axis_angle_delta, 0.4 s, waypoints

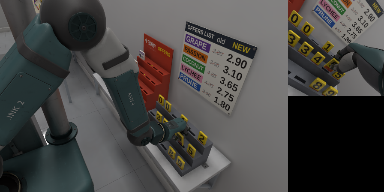R 48 561 134, -1 43 -90, 2 90 43, 4, tips 15 36 124, 23 55 125, 6 56 125. Base. Camera 387 174 688, -68 43 -60, 52 85 2

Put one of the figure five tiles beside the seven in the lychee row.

position: -5.2 -1.3 4.1; rotation: 0.46 0.80 0.38 6.8; gripper: 0.0; thumb: 0.1 1.0 -0.4; index: 0.0 -0.4 -0.2; middle: 0.0 -0.4 -0.2
base: 0.0 0.0 0.0
